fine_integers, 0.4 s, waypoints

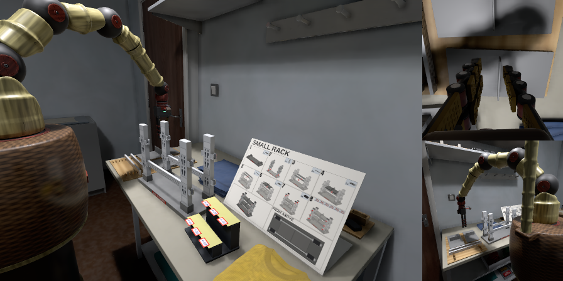R 650 339 169, -1 -1 -100, 100 7 -1, 29. Base. Camera 162 -830 514, 56 78 -29, 81 -58 1
64968,33861,16861,-21473,-22927,157,2949,0,0,0

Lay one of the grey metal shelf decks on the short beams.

64816,41280,13094,-21453,-22894,33,2950,-8,3,1
